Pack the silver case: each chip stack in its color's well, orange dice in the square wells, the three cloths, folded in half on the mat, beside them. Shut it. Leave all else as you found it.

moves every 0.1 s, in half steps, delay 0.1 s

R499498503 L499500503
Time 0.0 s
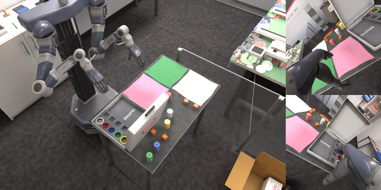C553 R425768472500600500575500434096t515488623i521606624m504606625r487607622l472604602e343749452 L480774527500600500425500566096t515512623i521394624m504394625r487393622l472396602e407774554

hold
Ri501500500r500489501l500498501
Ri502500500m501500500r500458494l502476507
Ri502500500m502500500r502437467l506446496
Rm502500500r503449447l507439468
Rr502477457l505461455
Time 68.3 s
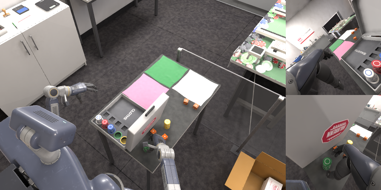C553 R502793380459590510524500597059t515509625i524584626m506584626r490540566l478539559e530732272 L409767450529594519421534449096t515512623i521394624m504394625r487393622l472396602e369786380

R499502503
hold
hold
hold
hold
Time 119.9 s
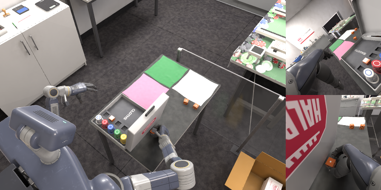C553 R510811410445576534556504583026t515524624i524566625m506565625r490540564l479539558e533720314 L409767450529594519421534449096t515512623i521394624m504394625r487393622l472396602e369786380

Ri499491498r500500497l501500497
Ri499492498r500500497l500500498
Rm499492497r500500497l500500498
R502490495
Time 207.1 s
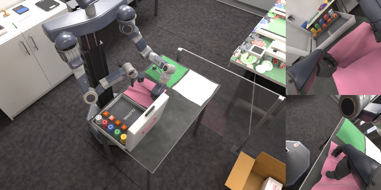C553 R480812512489599487565517574059t515509625i524582625m506584625r490541564l478540557e408778459 L515814480500600499565500576000t516454621i523441625m505444624r490457556l478458551e499782562

R504502507t500494499i500513499m500512499
R504502507t500496500i500512499m500510500l501500501
R504502507t500493500i500515499m500512500
R504502507t500496500
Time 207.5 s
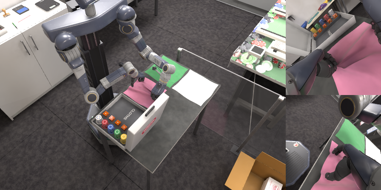C553 R481812513489598487565517574075t515503624i523593625m506594625r490541565l479540559e409778459 L515814480500600499565500576000t516454621i523441625m505444624r490457556l478458551e499782562

R504502507t500495500i500511498m500511500r500499501l500499501
Rt500495500i501509498m500512499
R501502506
Ri500497501m500511499
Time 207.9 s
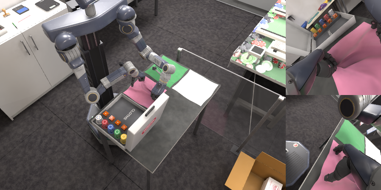C553 R481812514489599487565517574091t515496625i524606623m506598625r490540566l479539560e411777459 L515814480500600499565500576000t516454621i523441625m505444624r490457556l478458551e499782562

Ri500492502
Rm500507500
Ri500496501
Rm500506501
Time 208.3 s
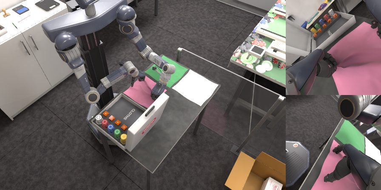C553 R482811514489599487565517574090t515495625i524599625m506601625r490540566l479539560e411777459 L515814480500600499565500576000t516454621i523441625m505444624r490457556l478458551e499782562

Rm501505501
Ri500499500
Rm501505500
R498502501m500504500
R498500501
R498498501502500499500
R496496497505500497500m500502499
R493498495508498494500m500499499
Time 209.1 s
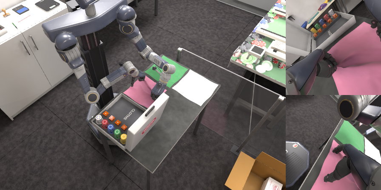C553 R482811514490599488565515574091t515495625i524598625m506604626r490540566l479539560e410778459 L515814480500600499565501576000t516454621i523441625m505444624r490457556l478458551e499782562

R493502495509498491500m500496500
R493502495509500491500m500496500
R493502495509500491500
R493504495510500493500m500498500
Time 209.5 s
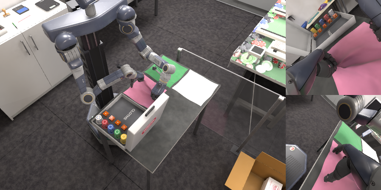C553 R480811513496600495565506575089t515495625i524598625m506600625r490540566l479539560e403781461 L515814480500600499565501576000t516454621i523441625m505444624r490457556l478458551e499782562

R495506496510500493500
R496508497506500495500
R497508499
R498508501
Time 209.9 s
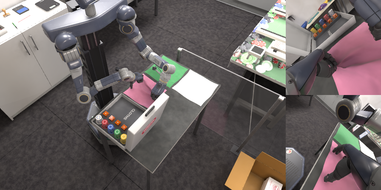C553 R480813512501600501565499576088t515495625i524598625m506598625r490540566l479539560e396783464 L515814480500600499565500576000t516454621i523441625m505444624r490457556l478458551e499782562

R498508501
R498506501
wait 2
R500504500t500503500i500498500m500498500
Rt500509501i500495501m500495500r500501498l500501498
Rt500516502i499492501m500492500r500500497l501500497
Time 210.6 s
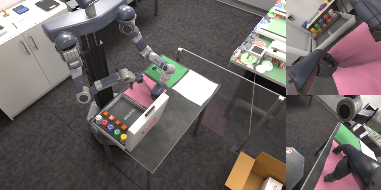C553 R480814512501600501565499576088t515495624i524598625m506598625r490540566l479539560e395784465 L515814480500600499565500576000t516454621i523441625m505444624r490457556l478458551e499782562

Rl501501497
Rt501520501i499491501m500491500r500500497l501501497
Rt501517500r500500497
Rt501522499i500491500m500492500l500500498
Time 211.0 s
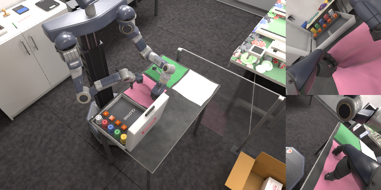C553 R480814512501600501565499576075t515501625i523591626m506591625r491540563l479540557e395784465 L515814480500600499565500576000t516454621i523441625m505444624r490457556l478458551e499782562

Rr500500497l500500498
Rt501518498i500492499m500494499l500500498
Rt501513498i500493499m500495499r500500497l500501498
Rt501509499i500496499m500497500r500500499l500500499
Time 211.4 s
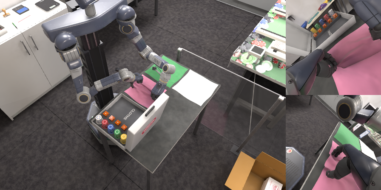C553 R480814512500600500566499576056t515512625i523584626m506583625r491540560l479540554e395783465 L515814480500600499565500576000t516454621i523441625m505444624r490457556l478458551e499782562

Rt501500500i500501500m500502501r500500502l500500502
Rt500492500i500506500m500507501r500500504l501498503
Rt500490500i501507500m500508500r500499504l500499506
Rt500489500i501507500
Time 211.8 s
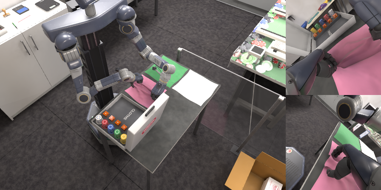C553 R480814512501600501565499576053t515515624i523583626m506583625r491540561l479540555e395784465 L515814480500600499565500576000t516454621i523441625m505444624r490457556l478458551e499782562

Rt500488500i500503500r499500502
Rt501487500i500501500
Rt501487500r500500502
Rt501487500r500500502
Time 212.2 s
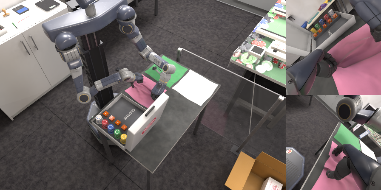C553 R480814513501600501565499576063t514511624i524589626m506589625r490539564l478539559e396784465 L515814480500600499565501576000t516454621i523441625m505444624r490457556l478458551e499782562

Rt501488499
Rt500499500m500499501r500501501
Rt501509500i500496500m500496500r500501499l501500499
Rt501518499i499492500m500492499r500500497l501500497
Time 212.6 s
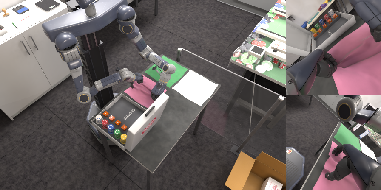C553 R480814512501600501565499576069t515505624i524589625m506589625r490539566l478539559e396783465 L515814480500600499565501576000t516454621i523441625m505444624r490457556l478458551e499782562

Rt501525498i499489500m500488499r500500497
Rt501524497i499491500m500491499r500500497
Rt501518498i500493500m500494500r500500497l500500498
Rt501509498i500495499m500496499
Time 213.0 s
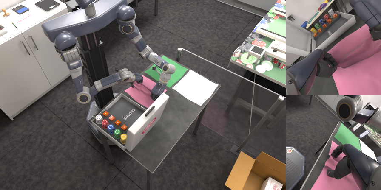C553 R480814512500600500566499576044t515520624i523580626m506578624r490540563l479539557e395784465 L515814480500600499565500576000t516454622i523442625m505444624r490457556l478458551e499782562

Rt500497500i500498499m500499500r500500499
Rt499488502i501502500m500504501r500501503l500500502
Rt499484502i501504500m500507501r500501504l500499503
Rt499483502i501505501m500506501
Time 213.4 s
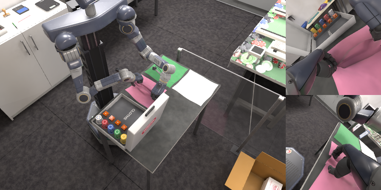C553 R480814512501600501565498576035t516527623i523578625m506576624r490540561l479539555e395784465 L515814480500600499565501576000t516454622i523441625m505444624r490457556l478458551e499782562

Rt499482501i500505500r500500502l500500502
Rt500483501i500502500r500500502
Rt500485500l500500501
Rt500486500
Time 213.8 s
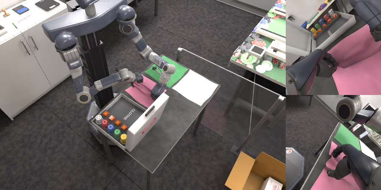C553 R480814512501600501565499576052t515516624i524583625m506582625r490540565l478539559e395784465 L515814480500600499565501576000t516454622i523441625m505444624r490457556l478458551e499782562

Rt500487500
Rt500495500
Rt500505500i500497500m500498500r500500499
Rt501513499i500494500m500495499r500500497l501501498
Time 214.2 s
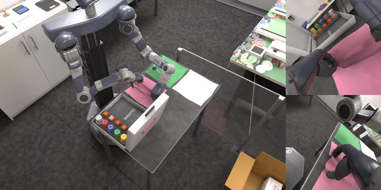C553 R480814512501600501565499576057t515511624i524583625m506582625r490540566l478539559e396784465 L515814480500600499565501576000t516454622i523441625m505444624r490457556l478458551e499782562

Rt501518498i499491499m500492498
Rm500493499r500500497l501501497
Rt500512499i500495500m500496500r500500497
Rt500506500l500500498
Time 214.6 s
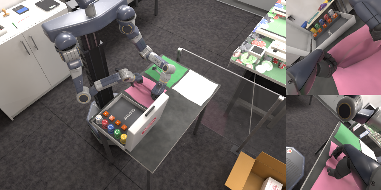C553 R480814512501600500565499576038t515522623i523575624m506574624r491540563l479540556e395784465 L515814480500600499565500576000t516454622i523442625m505444624r490457556l478458551e499782562

Rt500501501i500500501m500500501r499500500l501500500
Rt500496501i500503500m500503501r500500502l500500502
Rt500493501i500504500m500505501r500499503l500499503
Rt500492500i501504500r500500502
Rt500492500r500500502l500500502
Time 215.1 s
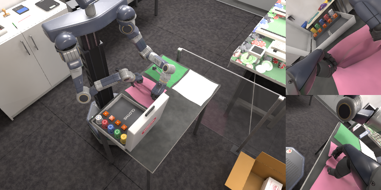C553 R480814512501600501565499576040t515522624i523576625m506576625r490540563l479539557e395784465 L515814480500600499565500576000t516454622i523441625m505444624r490457556l478458551e499782562

Rt500491500
Rt500492501r500500502
Rt500492501
Rt500492501i500501500
Rt500491501
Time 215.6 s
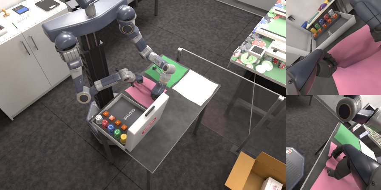C553 R480814512501600501565499576045t515518624i524578625m506578625r490540566l479539559e395784465 L515814480500600499565501576000t516454622i523441625m505444624r490457556l478458551e499782562

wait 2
Rt501500500i500498500m500498500
Rt501508499i499495500m500495499r500501498l500500499
Rt501515498i499492499m500492498r500500497l500500497
Rt501515497i499492499m500493498l501500497
Rt501511498i500494499m500496499r500500497
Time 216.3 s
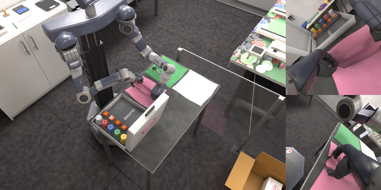C553 R480814512501600501565499576039t515520624i523575625m506574624r490540565l479539558e395784465 L515814480500600499565500576000t516454622i523442625m505444624r490457556l478458551e499782562

Rt500503500i500497500m500498501r500500497l501501498
Rt500497501i500499500m500500501l500500498
Rt500496502r500500497l500500498
Rr500500499
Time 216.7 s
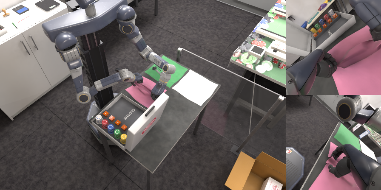C553 R480814512501600501565499576025t516530622i523570624m506570624r491540561l479540555e395784465 L515814480500600499565500576000t516454622i523441625m505444624r490457556l478458551e499782562

Rt500494502i501501501m500502501r500500502l500500502
Rt499492502i501500501m500501501r499501505l500499506
Rt499490502
Rt499496501i500501500r500500504l500500503
Rt500503500i500498500m500497500r500500501l500501500
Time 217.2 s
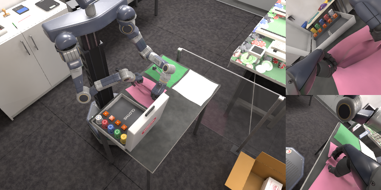C553 R480814512501600501566498576027t516529623i523570625m506571625r490540564l479539559e395784465 L515814480500600499565501576000t516454622i523441625m505444624r490457556l478458551e499782562

Rt500509498i500496499m500495498r500500497l501500497
Rt501510498i500495499m500494498r500500497l501500497
Rt501516495i499491498m500492497r500500497l501500497
Rt501514495i499491498m500494498r500500497l501500497
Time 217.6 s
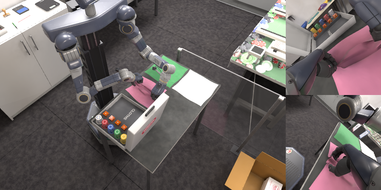C553 R480814512501600501565499576018t516534623i524569625m506566624r490540563l479539557e395784465 L515814480500600499565500576000t516454622i523441625m505444624r490457556l478458551e499782562

Rt501508497m500496499
Rt501508497i499492498m499495499r500500497l500500498
Rt500505499r500501497l500500498
Rt501511496i499490498m500493498
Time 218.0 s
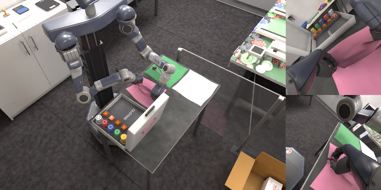C553 R480814512501600501565499576000t517546619i523563624m506560622r490540560l479539554e395784465 L515814480500600499565501576000t516454622i523441625m505444624r490457556l478458551e499782562

Rt502512495m500492497r500501498l500501498
Rt502514494i499488497m500491497
Rt502515493i499487496m499490497r500501498
Rt502516492m499490496l500501499
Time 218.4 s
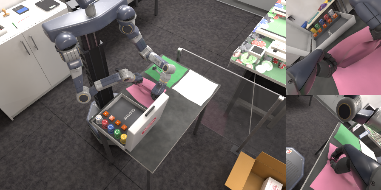C553 R480814512501600501565498576000t516546620i523562624m506559623r490541557l479540552e395784465 L515814480500600499565501576000t516454622i523441625m505444624r490457556l478458551e499782562

Rt502517492i498486495m499489495r499501499
Rr499502499l500501499
hold
Rt502516492m500490496
hold
Ri498487496
R498500501m501489495 L501502502
